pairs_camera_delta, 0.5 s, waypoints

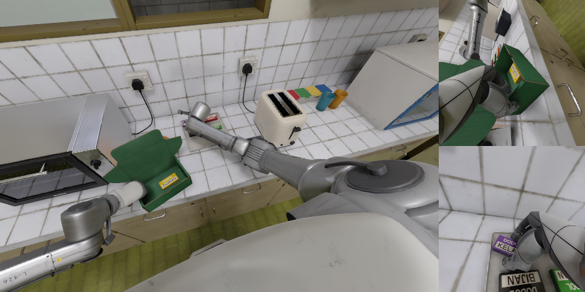R -172 -133 941, -38 54 75, 4 -80 60, 31, tips 13 18 134, 16 84 136, 7 47 80, -11 44 71. L -324 190 645, -32 22 92, -76 52 -39, 0, tips 17 -38 134, 18 -58 135, 7 -49 67, -12 -47 60. Base. Head -23 53. Camera 693, 0 -60 -80

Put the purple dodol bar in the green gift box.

R: position x=+0 y=+0 z=+0 grip=-11 thumb thumb_x=+1 thumb_y=+7 thumb_z=+0 index index_x=+1 index_y=-12 index_z=+0 middle middle_x=+0 middle_y=+0 middle_z=+0 ring ring_x=+0 ring_y=+0 ring_z=-1 | L: position x=+0 y=+0 z=+0 rotation rx=-0.1 ry=-0.1 rz=+0.0 thumb thumb_x=-1 thumb_y=-24 thumb_z=-10 index index_x=+4 index_y=+20 index_z=-9 middle middle_x=+0 middle_y=+0 middle_z=+0 ring ring_x=+0 ring_y=+0 ring_z=+0 | base forward=+0 left=+1 turn_left=+0.0 | head pan=+0.1 tilt=+0.0
